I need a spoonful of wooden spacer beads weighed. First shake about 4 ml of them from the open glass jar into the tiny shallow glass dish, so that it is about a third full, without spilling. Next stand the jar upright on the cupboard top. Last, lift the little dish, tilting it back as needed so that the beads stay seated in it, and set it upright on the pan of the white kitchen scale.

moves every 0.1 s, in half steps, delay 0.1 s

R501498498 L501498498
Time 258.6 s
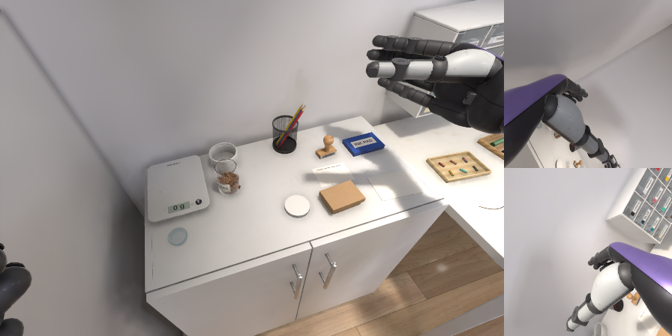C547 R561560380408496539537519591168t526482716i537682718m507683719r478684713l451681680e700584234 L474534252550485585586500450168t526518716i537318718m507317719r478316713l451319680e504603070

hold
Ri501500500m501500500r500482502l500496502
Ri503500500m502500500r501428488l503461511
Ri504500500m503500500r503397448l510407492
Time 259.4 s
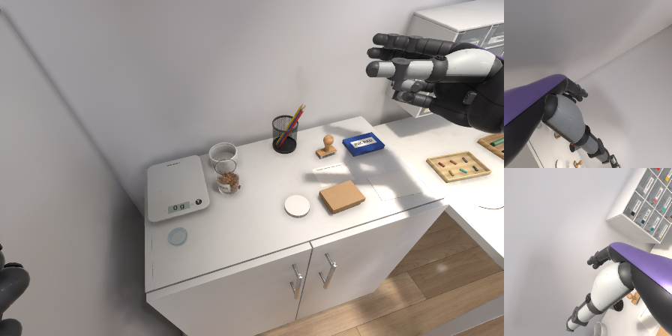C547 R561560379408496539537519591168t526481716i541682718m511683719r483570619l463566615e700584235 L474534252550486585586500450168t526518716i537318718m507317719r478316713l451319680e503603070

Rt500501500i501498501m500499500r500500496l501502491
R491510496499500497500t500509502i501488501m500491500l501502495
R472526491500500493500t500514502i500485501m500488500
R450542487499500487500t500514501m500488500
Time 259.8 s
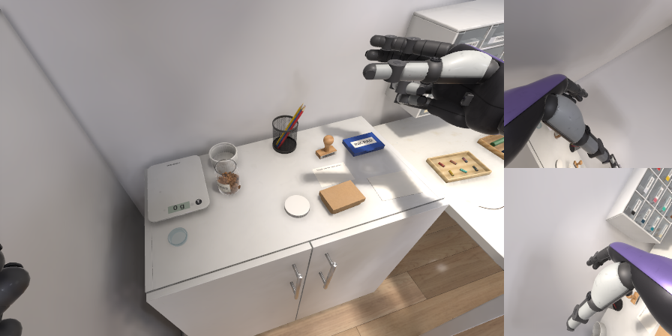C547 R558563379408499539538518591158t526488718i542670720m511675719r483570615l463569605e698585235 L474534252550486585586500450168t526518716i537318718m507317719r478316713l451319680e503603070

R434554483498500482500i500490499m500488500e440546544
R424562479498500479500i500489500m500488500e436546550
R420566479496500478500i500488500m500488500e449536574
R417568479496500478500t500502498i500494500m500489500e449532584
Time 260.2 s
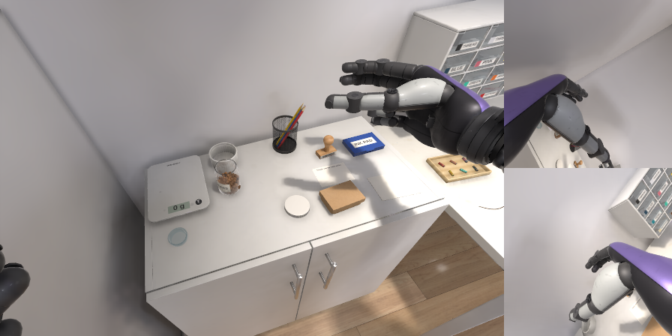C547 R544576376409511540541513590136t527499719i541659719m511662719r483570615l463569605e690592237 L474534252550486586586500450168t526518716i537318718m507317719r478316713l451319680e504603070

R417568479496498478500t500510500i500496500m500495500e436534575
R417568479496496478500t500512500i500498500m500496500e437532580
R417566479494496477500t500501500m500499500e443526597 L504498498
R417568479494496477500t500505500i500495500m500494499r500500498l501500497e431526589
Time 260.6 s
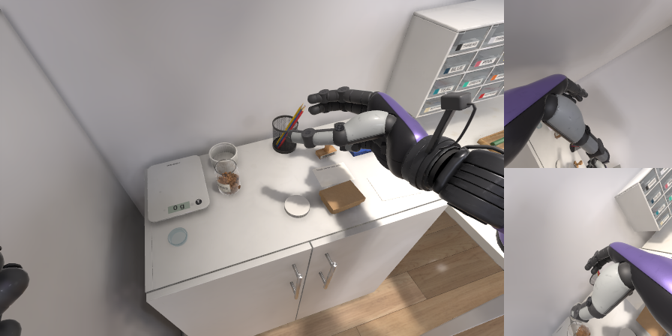C547 R523594371414529542545507589119t526508718i541653719m511653719r483570615l463569605e674600250 L474534252550486586586500450168t526518716i537318718m507317719r478316713l451319680e504603070

R416568481493496478500i500499500m500499500r500500501l500500499e416528566
R417566479493494478500t500507500i500498500m500498500r500500499l500500499e407528550
R420562479496496478500t500513500i500496500m500496500r500501496l500501496e412522561
R432556482495496479500t500501500i500502500m500501500r500500501l501500501e426512578
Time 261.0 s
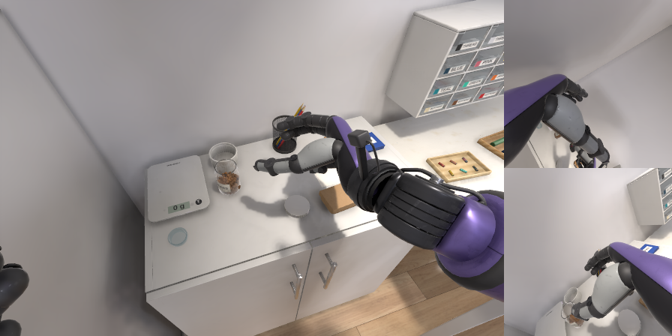C547 R505611366420544541546501589110t526514718i541649719m511650719r483570614l462569603e658605258 L474534252550486586586500450168t526518716i537318718m507317719r478316713l451319680e504603070

R446544487494496484500t500497500r500500502e434508564
R467528492495496489500t500494500l500499503e452506542
R489510495l500500501
hold
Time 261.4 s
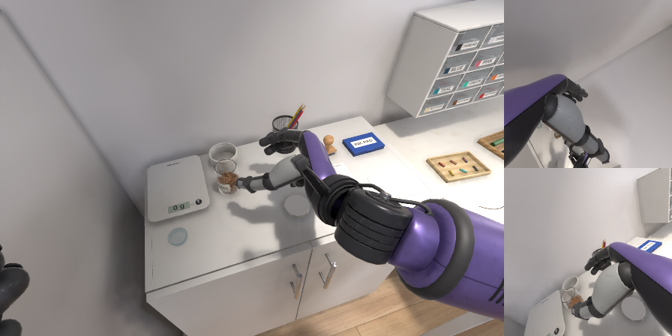C547 R496618365424551540546499589114t526512718i541652719m511652719r483570616l462568604e650607264 L474534252550486586586500450168t526518716i537318718m507317719r478316713l451319680e504603070

hold
hold
hold
hold
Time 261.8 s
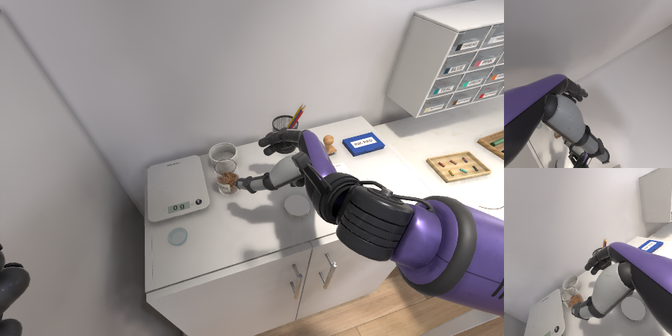C547 R496618365423551539545500589114t526512718i541652719m511652719r483570616l462569605e651606265 L474534252550486585586500450168t526518716i537318718m507317719r478316713l451319680e504603070

R504496498
hold
R504498498
hold
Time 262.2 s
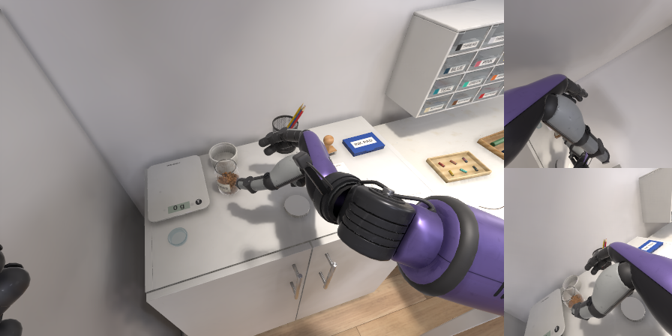C547 R497618364423552538545500589114t526512718i541652719m511652719r483570616l462569605e651606265 L474534252550486585586500450168t526518716i537318718m507317719r478316713l451319680e504603070

hold
R481512504t500504500i500495500m500495500
R459528506
R445540508t500504500i500495500m500495500e426510515
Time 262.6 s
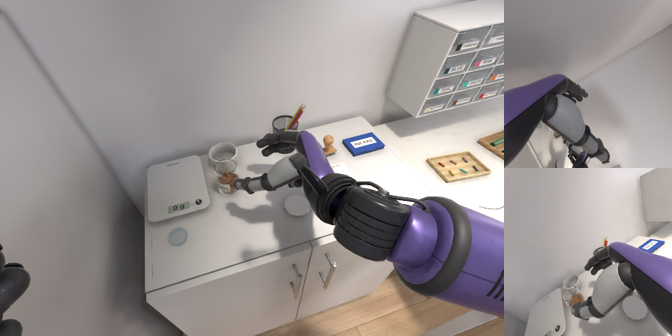C547 R492621365423551538544500590108t527514718i541649719m511648719r483570616l462569605e647607265 L474534252550486586586500450168t526518716i537318718m507317719r478316713l451319680e504603070

R442542511t500504500i500495500m500495500e429504536
R444538514i500495500m500495500e434500554
R450534516t500503500i500495500m500495500e436498553
R461528517t500504500i500495500m500495500e443498536
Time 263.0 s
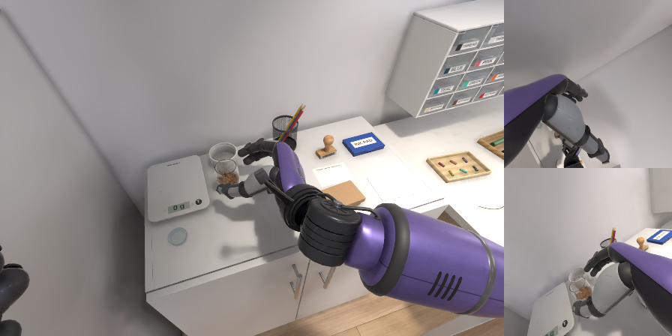C547 R481629368423551539545499589100t527518718i541644719m511643719r483570616l462569605e639607270 L474534252550486586586500450168t526518716i537318718m507317719r478316713l451319680e504603070

R474518513i500495500m500495500e452498523
R488506504t500504500i500495500m500495500
R500500500t500504500i500495500m500495500
Rt500504500i500495500m500495500
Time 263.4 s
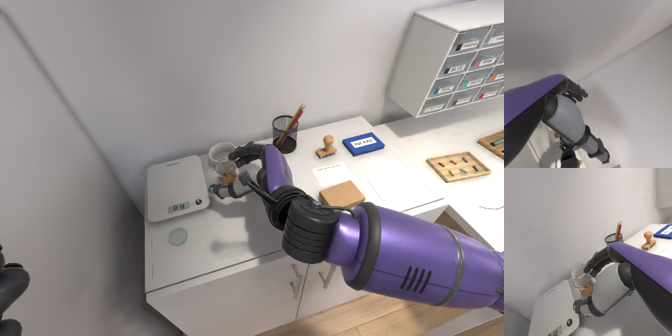C547 R475632371423551539545500589088t527522718i541637719m511636719r483570616l462569605e633607274 L474534252550486585586500450168t526518716i537318718m507317719r478316713l451319680e504603070

Rt500504500i500495500m501495500
Rt500504500i500495500m501495500
Rt500505500i500495500m500495500
Rt500505500i500495500m500495500
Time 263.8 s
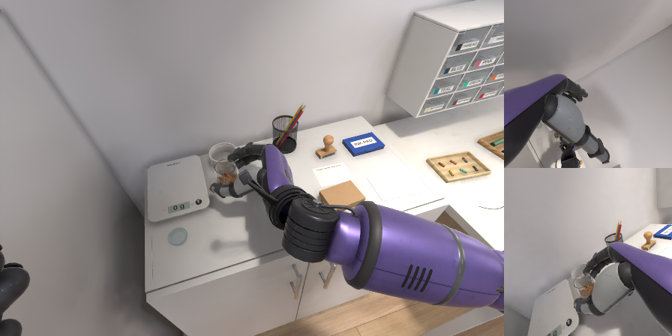C547 R476633371423551538545500589078t527527718i541631719m511631719r483570616l462569605e633607274 L474534252550486585586500450168t526518716i537318718m507317719r478316713l451319680e504603070

Rt500505500i500495500m500495500
Rt500505500i500495500m500495500
Rt500505500i500495500m499500500
Rt499505500i500495500m500501500
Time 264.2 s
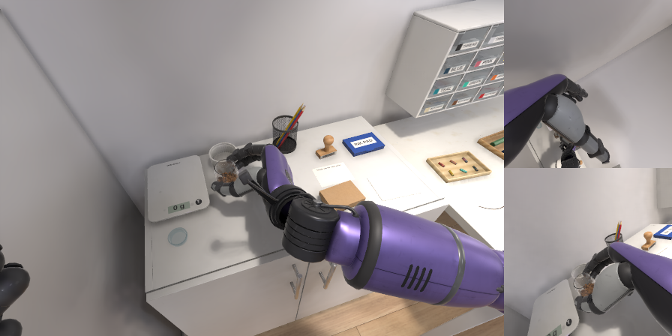C547 R476633371423551538545500589066t527533718i541625719m511625719r483570616l462569605e633607274 L474534252550486585586500450168t526518716i537318718m507317719r478316713l451319680e503603070

Rt499505500i500495500
Rt500501500i500499500
Rt501510498i500495499m500495499r500500498l501500498
Rt501519496i499491497m500491497r500500495l501501495
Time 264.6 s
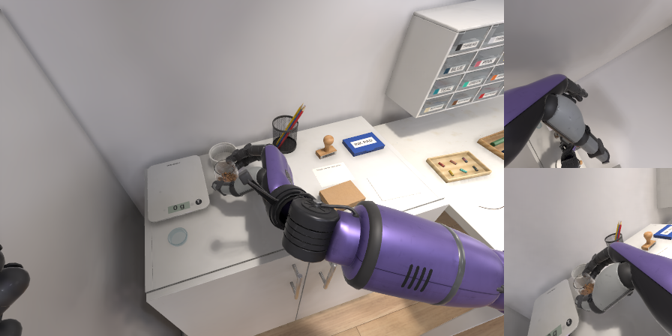C547 R476633371423551538545500589062t526536718i541623720m511626719r483570615l463569604e633607274 L474534252550486585586500450168t526518716i537318718m507317719r478316713l451319680e503603070

Rt502527495i499487497m499488497r500500495
R501494498t502525495i498487497r500500495l501501496
R497474493499498497500t502526495i498486497m499488497r500500495l501501496
R495452487499494494500r500501495l501501496
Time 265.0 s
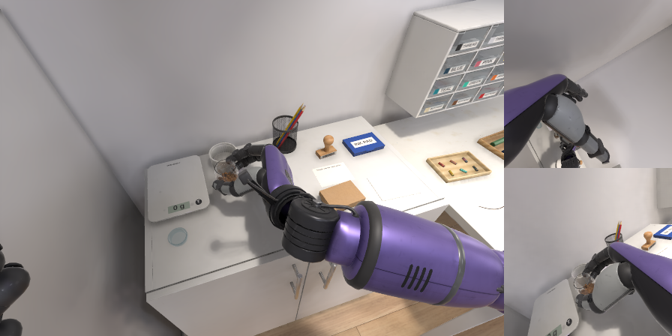C547 R475631370423552538544500590059t526538718i541622719m510624719r483570609l463570598e633607274 L474534252550486585586500450168t526518716i537318718m507317719r478316713l451319680e504603070

R488444479499488484500r500501495l501501496e470492540
R481450475497482476500m500489497r499501495l500501496e462486559
R475464473497478469500e453482567
R473480472498474464500r499501495l500501496e449480570
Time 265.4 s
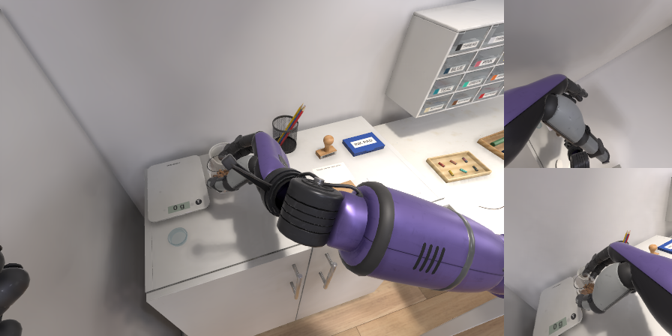C547 R472623365428563530535496593059t526538718i541622719m511624719r483571603l463571593e631606280 L474534252550486586586500450168t526518716i537318718m507317719r478316713l451319680e504603070

R472486471501472464500e446478567
R474486470502472462500r500502497l500501497e440476565
R474486467503474463500e436474560
R472488466503474463500r500503499
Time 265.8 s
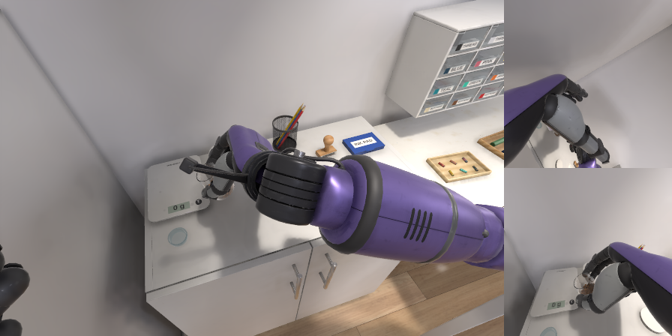C547 R467622358445581519515487598059t526538718i541622719m511624719r483572599l462573590e623602293 L474534252550486586586500450168t526518716i537318718m507317719r478316713l451319680e504603070

R471490465505472465500
R472490463507472466500r499503499
R475490463510474465500
R474492460510474465500
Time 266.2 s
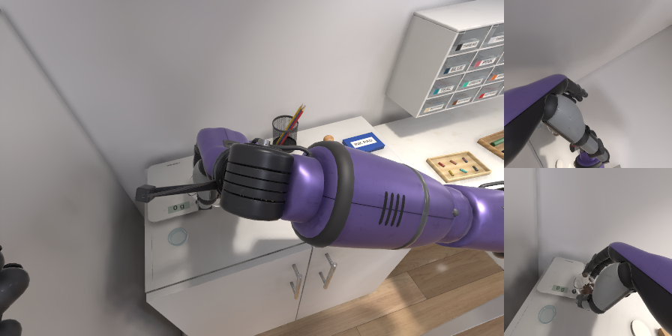C547 R462621350467593516492481598059t526538718i541622719m511624719r482575598l461573589e611597302 L474534252550486586586500450168t526518716i537318718m507317719r478316713l451319680e504603070

R474498460511474466500e425472528
R474506460514478466500e423472520
R477518462515482464500
R477528462514486466500
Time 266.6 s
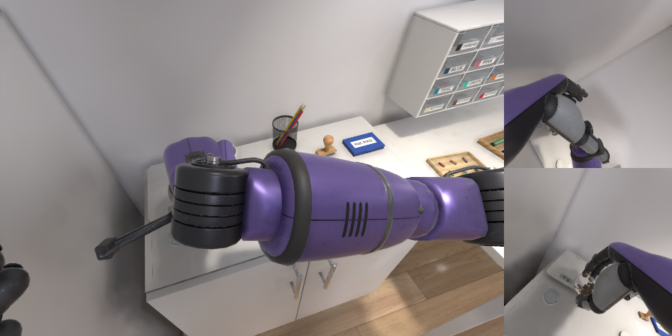C547 R457624341494597524467475591059t527538718i541622719m511624719r482575598l461573589e594591307 L474534252550486586586500450168t526518716i537318718m507317719r478316713l451319680e504603070

R481532467513490470500
R483528471513492475500
R488522479511494481500
R491516484509494487500
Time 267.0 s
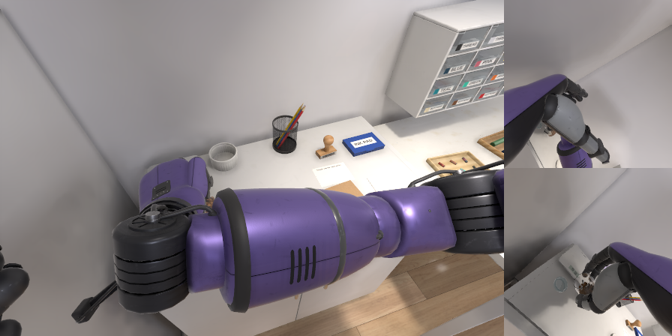C547 R455631336514592536457473586059t527538718i541622719m511623719r482575598l461573589e581588303 L474534252550486586586500450168t526518716i537318718m507317719r478316713l451319680e504603070

R497506491505496493500
hold
R503494499
hold
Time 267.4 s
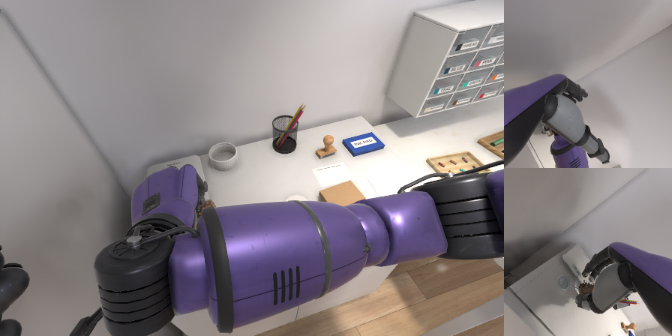C547 R454632335516591538455473585059t527538718i541622719m511623719r482575598l461573589e579588302 L474534252550486585586500450168t526518716i537318718m507317719r478316713l451319680e504603070

hold
hold
hold
hold
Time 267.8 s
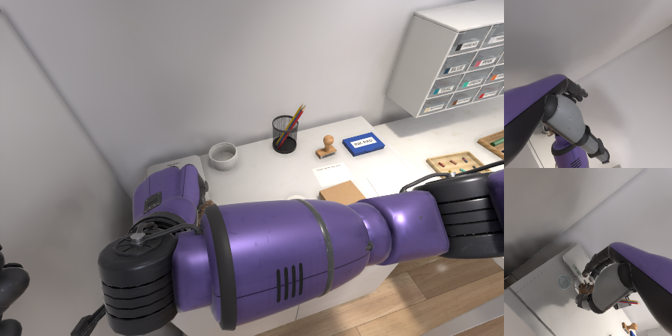C547 R454632335516591537455473585059t527538718i541622719m511623719r482575598l461573589e580588303 L474534252550486585586500450168t526518716i537318718m507317719r478316713l451319680e504603070

hold
hold
R497502501503500492500
R493510503507502486500
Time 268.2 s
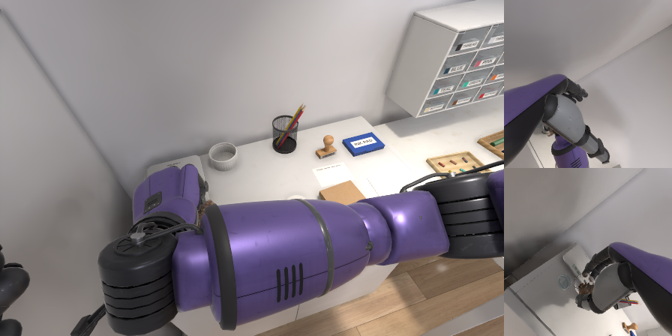C547 R454632335516591538454473585059t527538718i541622719m511623719r482575598l461573589e580588303 L474534252550486585586500450168t526518716i537318718m507317719r478316713l451319680e504603070

R491512499510502485500
R493510493509500487500
R496502492508500488500
R498498496506500492500
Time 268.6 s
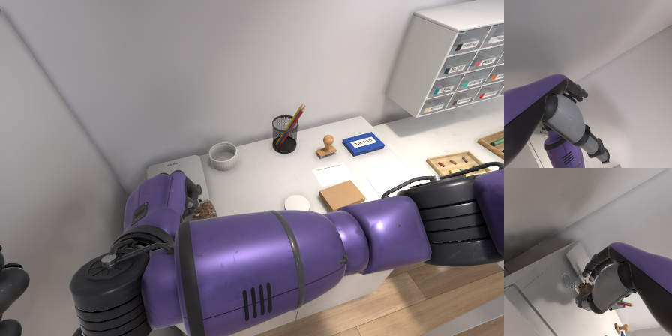C547 R453635335527586543453473584059t527538718i541622719m511623719r482575598l461573589e572586300 L474534252550486585586500450168t526518716i537318718m507317719r478316713l451319680e504603070

R498498496503498495500
R499496497503498495500
R493496493510498482500
R488496489515498474500e425466472
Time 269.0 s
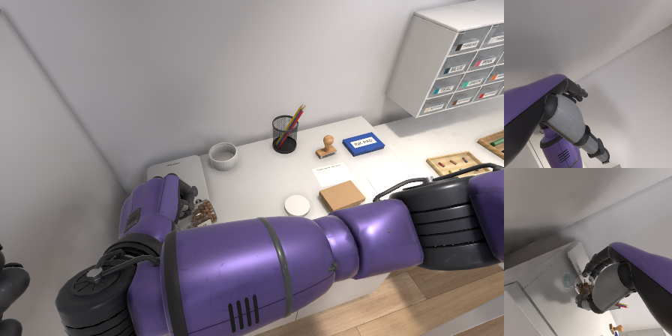C547 R452635335535580548450473582059t527538718i541622719m511623719r482575598l461573589e565584297 L474534252550486585586500450168t526518716i537318718m507317719r478316713l451319680e503603070

R496498495503500495500e469484493
R514498505487500523500
R520496509484498523500
Rt501527494i499486497m500488497
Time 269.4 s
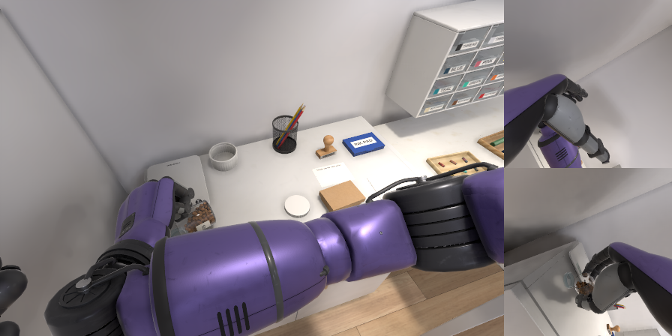C547 R453635335532582547451472582059t527538718i541622719m511623719r482575598l461573589e566583298 L474534252550486585586500449168t526518716i537318718m507317719r478316713l451319680e503603070

hold
hold
hold
hold
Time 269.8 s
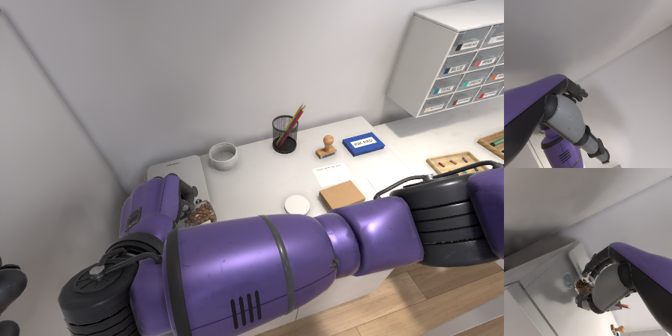C547 R452635335530584545451473583059t527538718i542622719m511623719r482575598l461573589e569585300 L473534252550486585586500449168t526518716i537318718m507317719r478316713l451319680e503603070

hold
hold
hold
hold
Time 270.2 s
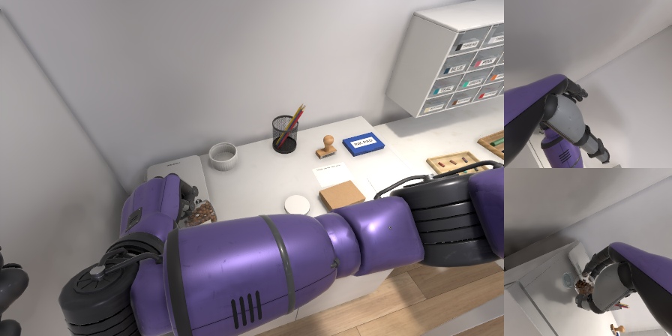C547 R452635335530584545451473583059t527538718i542622719m511623719r482575598l461573589e569584299 L474534252550486585586500450168t526518716i537318718m507317719r478316713l451319680e503603070

R490498493513500482500
R482500490520500468500
R492498494507502490500
R509494504489500519500
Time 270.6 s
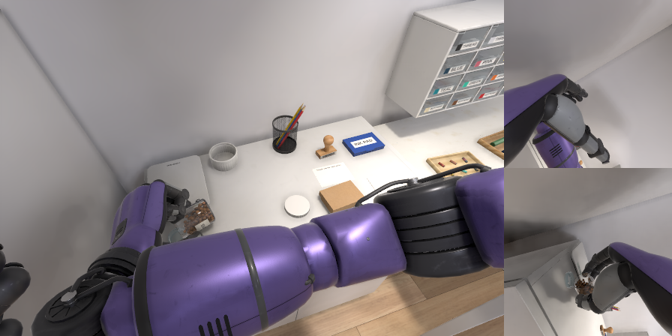C547 R450636334541575551449473581059t527538718i542622719m511623719r482575598l461573589e560581295 L473534252550485586587500450168t526518716i537318718m507317719r478316713l451319680e504603070

R520494509487498523500
hold
R499500497499500502500
R498498496
